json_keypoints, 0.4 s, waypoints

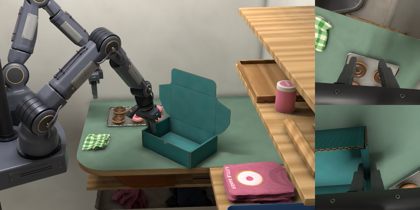R 561 -59 63, 24 9 -97, -35 94 0, 9. L 405 231 153, 0 0 -100, 23 97 0, 40. Base. Camera -147 -1585 1000, 39 81 -44, 90 -44 -2
{"right": {"points": [531.7, -70.0, 179.1, 566.0, -72.9, 63.2, 555.7, -45.5, 63.2]}, "left": {"points": [404.8, 231.1, 272.9, 411.6, 260.5, 153.0, 398.0, 202.0, 152.9]}, "base": [0.0, 0.0, 0.000]}

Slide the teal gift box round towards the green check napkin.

{"right": {"points": [496.5, -2.6, 179.6, 527.4, -16.4, 63.6, 527.5, 10.8, 63.6]}, "left": {"points": [404.6, 231.4, 273.0, 411.4, 260.8, 153.0, 397.8, 202.2, 152.9]}}
